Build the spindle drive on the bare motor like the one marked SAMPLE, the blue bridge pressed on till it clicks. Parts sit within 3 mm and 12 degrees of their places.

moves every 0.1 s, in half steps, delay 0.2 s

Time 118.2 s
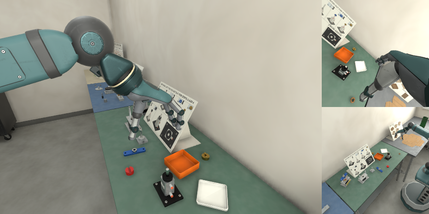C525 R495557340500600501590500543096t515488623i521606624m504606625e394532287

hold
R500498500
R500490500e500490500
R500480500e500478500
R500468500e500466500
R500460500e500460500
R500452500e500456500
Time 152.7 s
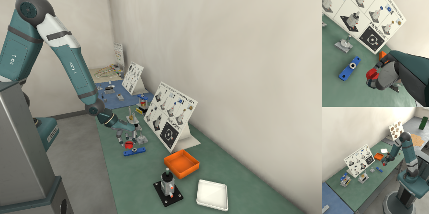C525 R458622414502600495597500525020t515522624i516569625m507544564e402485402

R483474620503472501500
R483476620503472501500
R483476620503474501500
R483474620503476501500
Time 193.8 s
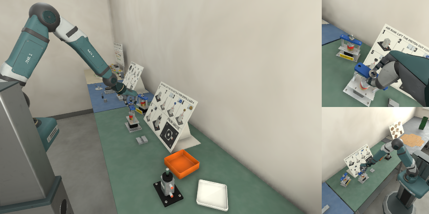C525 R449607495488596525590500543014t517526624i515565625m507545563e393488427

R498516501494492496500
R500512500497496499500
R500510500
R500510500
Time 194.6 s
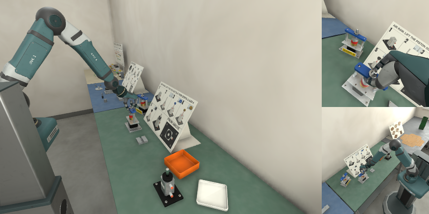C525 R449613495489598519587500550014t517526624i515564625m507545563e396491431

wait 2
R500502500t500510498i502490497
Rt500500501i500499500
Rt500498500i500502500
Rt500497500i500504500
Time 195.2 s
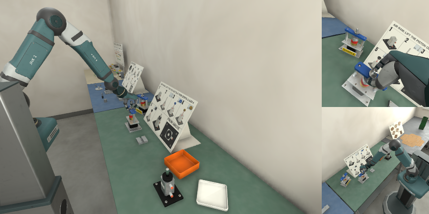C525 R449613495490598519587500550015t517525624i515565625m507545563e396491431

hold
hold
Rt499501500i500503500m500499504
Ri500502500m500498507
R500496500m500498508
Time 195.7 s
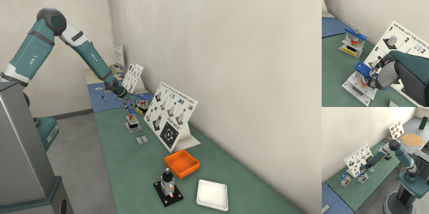C525 R449614495489598519587500550020t517522624i515569625m507545563e396491431

R498492501m499500506
R498490501m499501504
R497492499m500500502
R500494500t499500500m500500502
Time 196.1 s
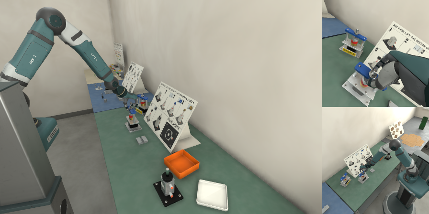C525 R449613495489598519587500550019t516523624i515571625m506543572e396491431

R500496500
hold
Rt500505500i500495500
hold
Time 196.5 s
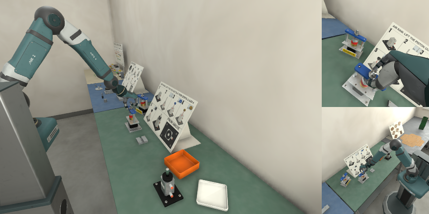C525 R449611495489598519587500550019t515523624i515571625m506543574e395490430

Rt500505500i500495500
Rt500504500i500495500
Rt500499500i500495500
Rt500504499i500495499
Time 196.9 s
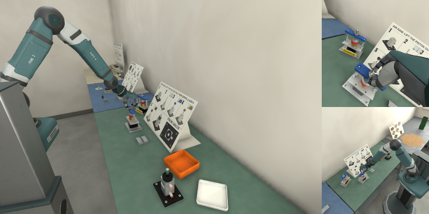C525 R449611495489598519587500550013t515527624i515566626m506543574e395490430

Rt501516495i502484494m500500498
Rt503528490i505475489m500500497
Rt503531488i505472488m500500497
Rm500500497
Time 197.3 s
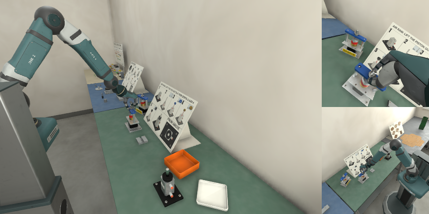C525 R449612495489598519587500550010t515528624i515563625m506543573e395490430

Rt504530489i500473488m500500497
Rm500500497
Rm500500497
hold
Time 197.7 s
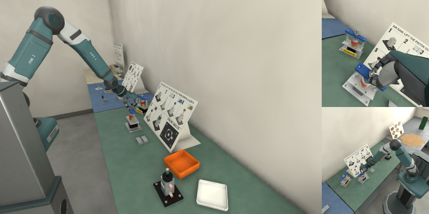C525 R449611496489598519587500550009t514529624i516563625m506543569e395490430

R501506497t506530488m500500497
R501512497
R501518497
R501524497m500501498
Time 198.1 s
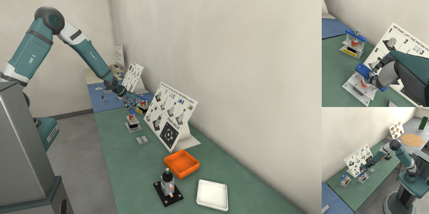C525 R449612496490598519586499550009t514529624i515563625m506543566e395490430

R501528497
R501530497t504530488
R501530497
hold
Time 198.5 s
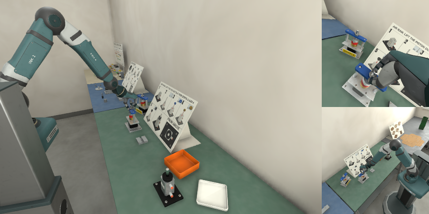C525 R449612496490598520586498550010t514528624i515562624m506544564e396491431

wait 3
R498524496
R498518496
R500510496
R500502496
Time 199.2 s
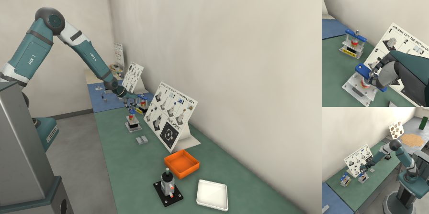C525 R449612496490598520586498550010t514528624i516562624m506544563e396491431

R500496496
R501494497
R501494497
R501494497
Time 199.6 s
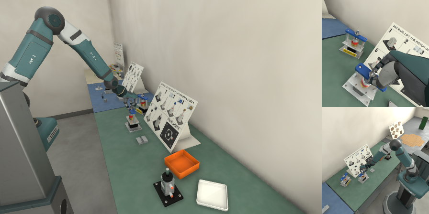C525 R449612496490598519586500550010t513529624i515562625m506544563e395490430

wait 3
R501498497
Rt504522493i504478492
R501498497t501508498i501492498
Rt500499500i500501500
Rt500497500i500503500
Rt500495500i500505500
Rt501491500i500509500m500501503
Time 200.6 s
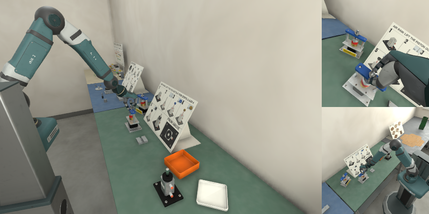C525 R449612496489598519586500550011t513528624i515564625m506544563e395490430

Rt502493500m500499507
Rt502496500i500504500m500498508
R500496500t501496500i500505500m500499507
R500476500t501490500i500511500m500500504
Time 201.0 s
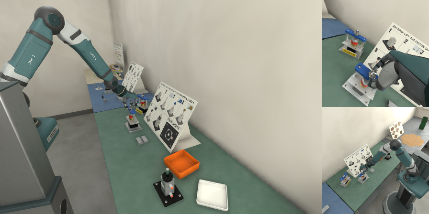C525 R449611495489598519587500550023t514520624i515572625m506544566e395490430

R499452498t500495500i500506500m500501503
R496430495497498499500t500485500i500514500
R491418491497496497500t500477500i500519500
R478424477493488494500t500476499i500521499
